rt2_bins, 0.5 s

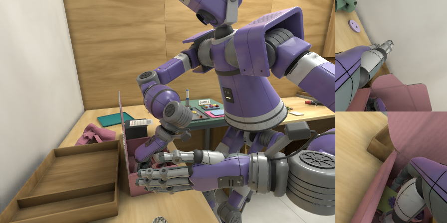R 465 123 21, -1 0 -100, 98 -20 -1, 30, tips 15 15 125, 15 75 126, 7 45 63, -10 43 56. L 442 289 218, 14 -97 18, -95 -7 32, 30, tips 55 -104 75, 27 -143 97, 4 -154 102, -18 -145 97. Base. Camera 592 578 387, -38 -87 -30, -91 41 -4

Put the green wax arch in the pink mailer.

0 128 128 127 128 128 128 217 128 128 128 128 128 128 128 128 128 128 128 128 128 128 128 128 128 128 175 128 128 128 128 128 128 128 128 128 128 128 128 128 128 128
